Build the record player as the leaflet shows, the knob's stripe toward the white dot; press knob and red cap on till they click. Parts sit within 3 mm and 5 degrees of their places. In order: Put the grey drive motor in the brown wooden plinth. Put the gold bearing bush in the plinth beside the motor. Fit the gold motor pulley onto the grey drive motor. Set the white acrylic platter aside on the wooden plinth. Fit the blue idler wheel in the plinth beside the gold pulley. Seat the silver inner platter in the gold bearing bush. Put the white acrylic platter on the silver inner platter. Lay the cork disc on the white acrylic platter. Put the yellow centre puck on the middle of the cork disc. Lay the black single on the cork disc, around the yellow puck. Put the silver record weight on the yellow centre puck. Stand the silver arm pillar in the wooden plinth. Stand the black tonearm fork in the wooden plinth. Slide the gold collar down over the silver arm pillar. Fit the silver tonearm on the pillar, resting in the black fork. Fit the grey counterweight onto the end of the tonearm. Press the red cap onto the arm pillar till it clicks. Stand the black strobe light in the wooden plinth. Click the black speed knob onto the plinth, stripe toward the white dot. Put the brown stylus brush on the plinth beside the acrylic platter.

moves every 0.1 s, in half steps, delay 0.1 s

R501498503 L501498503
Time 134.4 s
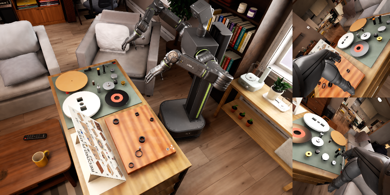C546 R481703571500600500402500479081t513490603i518589604m503590605r489590602l476588586e530651647 L525694477500600500598500521080t513510603i518411604m503410605r489410602l476412586e615666451

B503501499
B511505496
B522509491
B532513487
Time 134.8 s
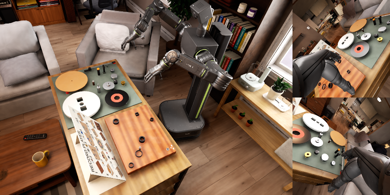C546 R480702571500600500402500480081t513490603i518589604m503590605r489590602l476588586e528651646 L523694477500600500598500520080t513510603i518411604m503410605r489410602l476412586e613666450

R495504496 B541517484
B549520481
B554522479
B556522478
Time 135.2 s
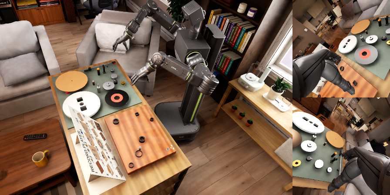C546 R462702566500600500401500485081t513490603i518589604m503590605r489590602l476588586e517651641 L500694470500600500599500515080t513510603i518411604m503410605r489410602l476412586e592666441

B557523478
B555522479
B550520481
B544517483
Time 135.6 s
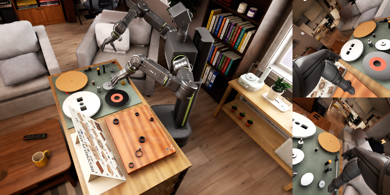C546 R442703563500600500400500491081t513490603i518589604m503590605r489590602l476588586e500651634 L475694465500600500600500509080t513510603i518411604m503410605r489410602l476412586e562666429

B536515486
B526511490
B514506494
hold
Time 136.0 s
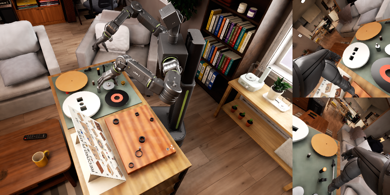C546 R427703561500600500400500495081t513490603i518589604m503590605r489590602l476588586e488651630 L455695462501600500600499505080t513510603i518411604m503410605r489410602l476412586e542666423

hold
hold
hold
hold
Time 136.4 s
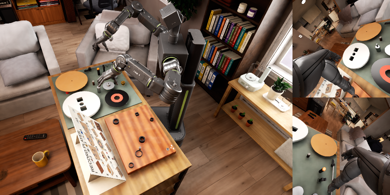C546 R428702562500600500400500495081t513490603i518589604m503590605r489590602l476588586e488651630 L456694463500600500600500505080t513510603i518411604m503410605r489410602l476412586e541666422

hold
hold
hold
E493505
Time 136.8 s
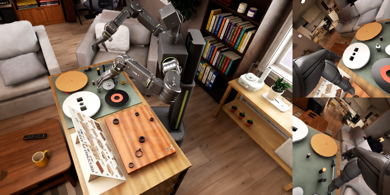C546 R427703561500600500400500495081t513490603i518589604m503590605r489590602l476588586e487651629 L455694462500600500600500505080t513510603i518411604m503410605r489410602l476412586e541666422

E471522
E443545
E420563
E418565
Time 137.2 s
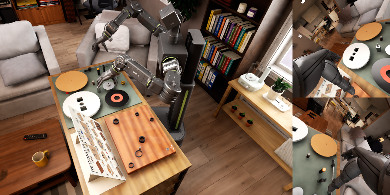C546 R427703561500600500400500495081t513490603i518589604m503590605r489590602l476588586e487651629 L455694462500600500600500505080t513510603i518411604m503410605r489410602l476412586e541666422

E438549
hold
hold
hold
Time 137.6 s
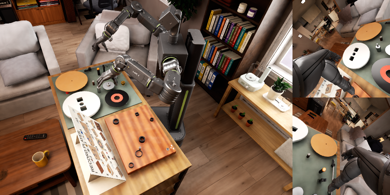C546 R427702561500600500400500495081t513490603i518589604m503590605r489590602l476588586e487651629 L455694462500600500600500505080t513510603i518411604m503410605r489410602l476412586e541666422

hold
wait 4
Li501500500r500511501l500503502
Li502500500m501500500r500539494l501520506
Lm502500500r501551474l505547495
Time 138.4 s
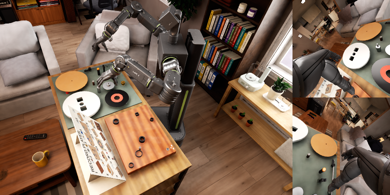C546 R427702561500600500400500495081t513490603i518589604m503590605r489590602l476588586e487651629 L455694462500600500600500505080t513510603i518411604m503410605r489418603l476414587e541666422

Lr502539458l506550470
Lr502517462l504531461
Lr500503479l501507471
Lr500501493
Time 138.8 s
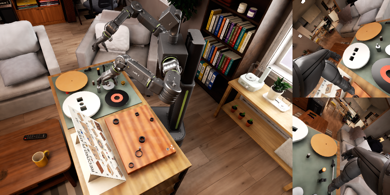C546 R427702561500600500400500495081t513490603i518589604m503590605r489590602l476588586e487651629 L455694462500600500600500505080t513510603i520411604m505410605r491466563l482468562e541666422

Lt500499500i500503501m500501500r500500498l500499496
R502488510 L501492512t500494501i500509501m500507500
R504472524 L500482527500502500500t500488501i500514501m500512500e481486508
R505470556500494500500 L495494559500504500500t500485501i500512500m500512500
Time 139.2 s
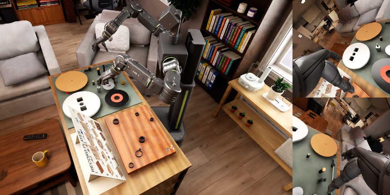C546 R427702562500600500400500495081t513490603i518589604m503590605r489590602l476588586e488651629 L455694463500600500600500505077t513507604i520418606m505415605r491466556l482467550e541666422

R509480592500488500500 L493518592500508500500t500487500i500511500m500512500
R510494623500484500500 L490544617500510500500t500490500i500504500m500511500
R512502639500484500500e560538607 L490558632500512500500i500504500m500505500
R511506645500484500500e567542603 L489564636500512500500i500501500m500501500
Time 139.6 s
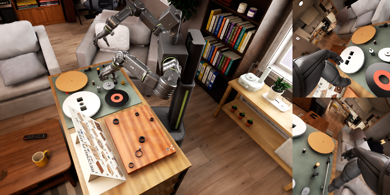C546 R428699576500600500401500489081t513490603i518589604m503590605r489590602l476588586e493653640 L454697477501600500600499501048t513491605i520430606m505430605r491466556l482467550e534661426

R513506645500482500500e572546596 L489568636500512502500t500488499i500506500m500504499r500500498l501500499e406470555
R513506645500482500500e572552588 L489568636502512501500t499500500i501500500m500501500r500500499l501500500
R513506645500482500500e572554578 L489568636502512501500t500502500i501500500m500501500
R513506645500484500500 L489568636502512501500r500500501
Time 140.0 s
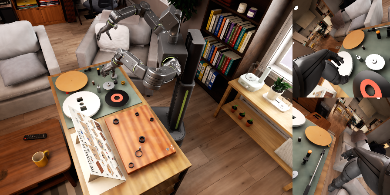C546 R429700597500600500402500480081t513490603i518589604m503590605r489590602l476588586e504660657 L451707496500600499600499495038t513484604i520433606m505433605r491466555l482467550e520655434

R513506645500484500500 L491568636502512501500
R513506645502484500500 L491566636502512501500i499500500
R513506643502482500500 L488566634502512501500e404506609
R511506637502482500500 L488566634502512500500e410514616
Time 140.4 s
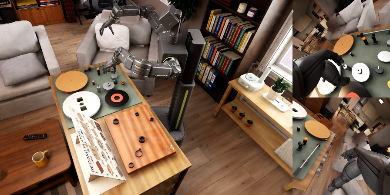C546 R431701620500600499404499471081t513490603i518589604m503590605r489590602l476588586e516670668 L449717518500600499599500489044t513489604i520432606m505432605r492466556l482467550e504653448

R512510629502484500500 L488566634502512501500e417522620
R509522601502488500500 L488566634502512501500e424534623
R507534566 L488568634502512501500e432542623
R505534532 L488568632502512501500e441550625
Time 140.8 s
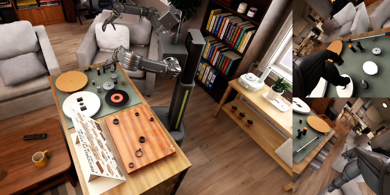C546 R432704643500600500408500462081t513490603i518589604m503590605r489590602l476588586e523676672 L447730542501600499598499482044t513489604i519432606m505432605r492466556l482467550e490655468

L488566632502512501500e451556624
R502508501500500500500 L489564628502512501500e463558622
L491564619500510502500
L493562592500508502500
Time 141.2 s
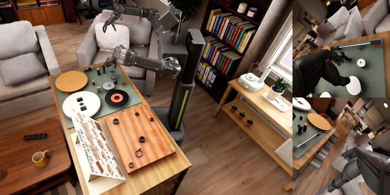C546 R433707646500600500408500461081t513490603i518589604m503590605r489590602l476588586e525678673 L445741564501600499597499475044t513489604i519432606m505432605r492466556l482467550e481663488

L495562559
L498548527e489550525
hold
L500510500
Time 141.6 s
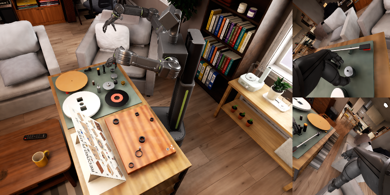C546 R433707646500600500408500461081t513490603i518589604m503590605r489590602l476588586e525678673 L444750574501600499596499472044t513489604i519432606m505432605r492466556l482467550e478672499

hold
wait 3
R503498497
R505496495 L503498495
hold
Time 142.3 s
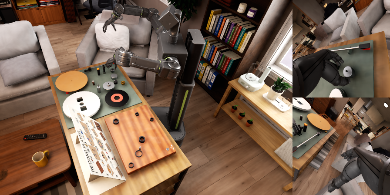C546 R433707646500600500408500461081t513490603i518589604m503590605r489590602l476588586e525678673 L444751574500600499596500472044t513489604i519432606m505432605r492466556l482467550e478674499

hold
hold
hold
L498514500
L497528503502500501500e495534503
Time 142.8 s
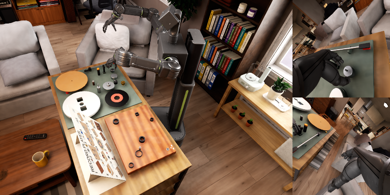C546 R433707646500600500408500461081t513490603i518589604m503590605r489590602l476588586e525678673 L444751574500600499596500472044t513489604i519432606m505432605r492466556l482467550e478674499

L497540503e493550497
L498538500e493552497
L500528498
hold
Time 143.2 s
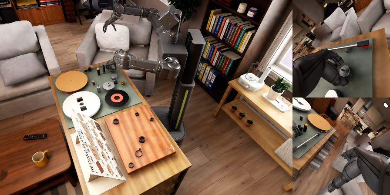C546 R433707646500600500408500461081t513490603i518589604m503590605r489590602l476588586e525678673 L443756574500600500596500472044t513489604i519432606m505432605r492466556l482467550e477680499

hold
Lt500497500i500503500m500503500
Lt500492500i500508500m500508500
Lt500488500i500512500m500512500
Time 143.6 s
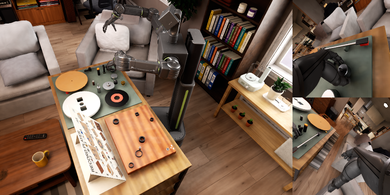C546 R433707646500600500408500461081t513490603i518589604m503590605r489590602l476588586e525678673 L443758574500600500596500472043t513488605i519432606m505433605r492466556l482467550e477682499

Lt500497500i500504500m500503500
Lt500495499i500502499m500501499r500500499l500500499
Lt501489497i500504498m500503498r500500497l500500498
Lt501485496i499507498m500505498
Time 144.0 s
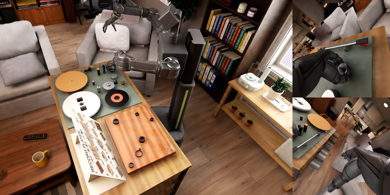C546 R433707646500600500408500461081t513490603i518589604m503590605r489590602l476588586e525678673 L443758574500600500596500472030t513482604i520439605m505440605r492466555l482467550e477682499

Lt501487497m500505499l501500498
Lt501487497i499509498m500507498r500500498l501500498
Lr500500498
Lr500500498l500500498
Lr500500498l500500498
hold
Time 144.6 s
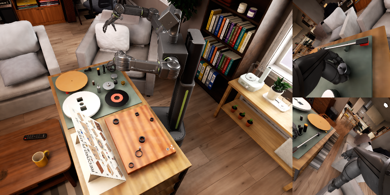C546 R433707646500600500408500461081t513490603i518589604m503590605r489590602l476588586e525678673 L443758574500600500596500472027t513480604i520440605m505441605r492466551l482467546e477682499

L503486497r500500498l500500498
L503462495
L511442475
L520432444r500499499l500499499e507448443
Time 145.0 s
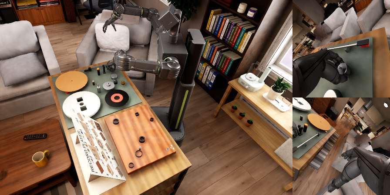C546 R433707646500600500408500461081t513490603i518589604m503590605r489590602l476588586e525678673 L443755574500600501596500472027t513480604i520440605m505441605r492466549l482467544e477681498

L530440409e513448413
L541458384e520454391
L545476368e527468379
L548486362r500499499l500499499e536476372
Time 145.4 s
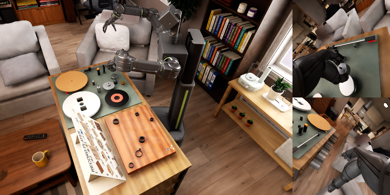C546 R433707646500600500408500461081t513490603i518589604m503590605r489590602l476588586e525678673 L447747560499600501596501472027t513480604i520440605m505441604r492466548l482466543e478673486

L547490360e546482370
L547490360e556484372
L549492359
L549490359
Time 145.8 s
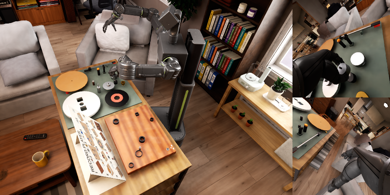C546 R433707646500600500408500461081t513490603i518589604m503590605r489590602l476588586e525678673 L454745538499600501596501472027t513480604i520440605m505441604r492465547l482465542e485670465

L549490359e596500373
L547490360e612516371
L550492361e630544371
L550492361e649560375
